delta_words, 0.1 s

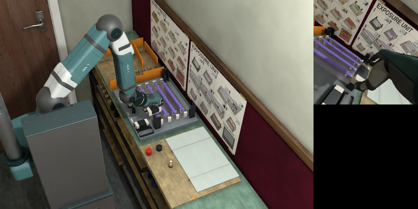R -10 1246 1310, 9 97 23, 89 -18 41, 43, tips 15 7 124, 15 85 126, 6 45 62. Base. Camera 2225, 0 68 73, 100 0 0

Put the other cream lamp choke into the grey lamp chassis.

R left 3 near 4 tipaway 0 close 15t501520498i501482499m500500500 B500500500
